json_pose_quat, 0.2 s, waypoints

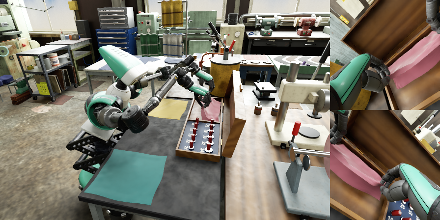R 655 -106 91, 15 -1 -99, 99 2 15, 0, tips 16 42 122, 23 58 124, 6 56 125, -10 43 56, -22 42 51. L 679 84 88, 14 -1 -99, -97 22 -14, 0, tips 16 -41 122, 24 -57 124, 6 -55 124, -10 -43 56, -22 -42 51. Base. Camera 633 -1125 606, -16 87 -47, 99 16 -3
{"right": {"position": [0.655, -0.106, 0.091], "rotation": [0.057, 0.698, 0.712, 0.047], "gripper": 0.000, "thumb": [0.016, 0.042, 0.122], "index": [0.023, 0.058, 0.124], "middle": [0.006, 0.056, 0.125], "ring": [-0.010, 0.043, 0.056], "little": [-0.022, 0.042, 0.051]}, "left": {"position": [0.679, 0.084, 0.088], "rotation": [0.051, -0.623, 0.779, -0.048], "gripper": 0.000, "thumb": [0.016, -0.041, 0.122], "index": [0.024, -0.057, 0.124], "middle": [0.006, -0.055, 0.124], "ring": [-0.010, -0.043, 0.056], "little": [-0.022, -0.042, 0.051]}, "base": [0.000, 0.000, 0.000]}

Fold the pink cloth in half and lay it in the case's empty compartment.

{"right": {"position": [0.660, -0.109, 0.106], "rotation": [0.064, 0.698, 0.712, 0.055], "thumb": [0.017, 0.051, 0.119], "index": [0.023, 0.053, 0.123], "middle": [0.006, 0.052, 0.122], "ring": [-0.011, 0.043, 0.056], "little": [-0.021, 0.042, 0.051]}, "left": {"position": [0.684, 0.082, 0.105], "rotation": [0.057, -0.623, 0.778, -0.054], "thumb": [0.017, -0.051, 0.118], "index": [0.023, -0.052, 0.122], "middle": [0.005, -0.051, 0.122], "ring": [-0.010, -0.043, 0.055], "little": [-0.021, -0.041, 0.051]}}
